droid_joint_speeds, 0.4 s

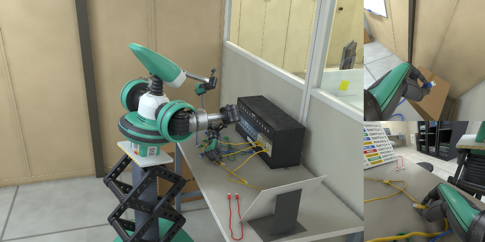R joints 98 7 -126 83 -69 105 69, 377 -143 775, 13 -61 -78, -96 -26 4, 2, tips 15 33 125, 16 56 125, 7 44 68, -10 40 61, -21 40 55. L joints 121 31 -128 75 -114 100 0, 645 377 992, 59 43 -69, 59 -81 0, 1, tips 16 -35 124, 16 -58 125, 7 -45 63, -10 -43 56, -22 -42 51. Torso joints 212. Base. Camera -732 -1405 1776, 51 76 -41, 83 -56 0

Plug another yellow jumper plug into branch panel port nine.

[0.02, 0.01, 0.00, 0.02, 0.00, 0.01, 0.00, 1.00, 0.000, 0.000, 0.000, 0.000, 0.000, 0.000, 0.000, 0.001, -0.011, 0.000, 0.002, -0.006, -0.001, 0.004, -0.008, 0.00, 0.00, 0.00, 0.00, 0.00, 0.00, 0.00, 1.00, 0.000, 0.000, 0.000, 0.000, 0.000, 0.000, 0.000, 0.000, 0.000, 0.000, 0.000, 0.000, 0.000, 0.000, 0.000, 0.000, 0.000, 0.000, 0.000]
